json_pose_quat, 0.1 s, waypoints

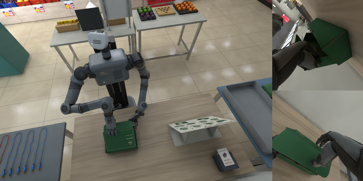R 493 -74 986, 3 -1 -100, 99 -11 3, 62, tips 17 7 124, 27 86 125, 6 86 124, -16 87 121. L 521 65 904, 99 -14 -1, 14 99 2, 0, tips 17 -41 123, 24 -54 124, 6 -54 123, -14 -43 56. Base. Camera 846 36 1975, -54 12 -83, 26 96 -4
{"right": {"position": [0.493, -0.074, 0.986], "rotation": [0.013, 0.746, 0.665, 0.011], "gripper": 0.062, "thumb": [0.017, 0.007, 0.124], "index": [0.027, 0.086, 0.125], "middle": [0.006, 0.086, 0.124], "ring": [-0.016, 0.087, 0.121]}, "left": {"position": [0.521, 0.065, 0.904], "rotation": [0.703, 0.058, 0.708, -0.041], "gripper": 0.000, "thumb": [0.017, -0.041, 0.123], "index": [0.024, -0.054, 0.124], "middle": [0.006, -0.054, 0.123], "ring": [-0.014, -0.043, 0.056]}, "base": [0.000, 0.000, 0.000]}

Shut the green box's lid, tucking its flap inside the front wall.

{"right": {"position": [0.494, -0.076, 0.977], "rotation": [0.010, 0.742, 0.670, 0.013], "ring": [-0.016, 0.086, 0.121]}, "left": {"position": [0.522, 0.062, 0.902], "rotation": [0.700, 0.061, 0.711, -0.038], "thumb": [0.022, -0.070, 0.109], "index": [0.022, -0.033, 0.112], "middle": [0.006, -0.044, 0.119], "ring": [-0.013, -0.043, 0.056]}, "base": [0.000, 0.000, -0.001]}
